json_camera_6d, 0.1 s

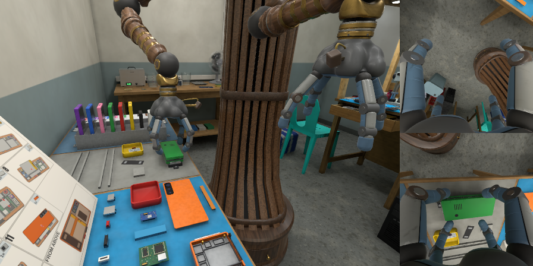R -109 45 733, 1 97 24, -45 21 -87, 105, tips 0 -63 179, 62 0 179, 0 62 178, -64 0 179. L 309 -24 469, -2 93 38, -100 -2 1, 195, tips 0 110 179, 110 0 179, 0 -110 179, -110 0 179. Base. Camera 362, 2 -93 -37
{"right": {"position": [-0.109, 0.045, 0.733], "rotation": [0.892, 0.099, -0.440, -0.451, 0.214, -0.867], "gripper": 0.105, "thumb": [0.000, -0.063, 0.179], "index": [0.062, 0.000, 0.179], "middle": [0.000, 0.062, 0.178], "ring": [-0.064, 0.000, 0.179]}, "left": {"position": [0.309, -0.024, 0.469], "rotation": [-0.021, 0.375, -0.927, -1.000, -0.022, 0.014], "gripper": 0.195, "thumb": [0.000, 0.110, 0.179], "index": [0.110, 0.000, 0.179], "middle": [0.000, -0.110, 0.179], "ring": [-0.110, 0.000, 0.179]}, "base": [0.000, 0.000, 0.000]}

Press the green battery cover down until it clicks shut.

{"right": {"position": [-0.109, 0.045, 0.733], "rotation": [0.892, 0.099, -0.440, -0.451, 0.214, -0.867], "gripper": 0.108, "thumb": [0.000, -0.064, 0.179], "index": [0.063, 0.000, 0.179], "middle": [0.000, 0.064, 0.178], "ring": [-0.064, 0.000, 0.179]}, "left": {"position": [0.309, -0.024, 0.469], "rotation": [-0.021, 0.376, -0.927, -1.000, -0.022, 0.013], "gripper": 0.195, "thumb": [0.000, 0.110, 0.179], "index": [0.110, 0.000, 0.179], "middle": [0.000, -0.110, 0.179], "ring": [-0.110, 0.000, 0.179]}, "base": [0.000, 0.000, 0.000]}
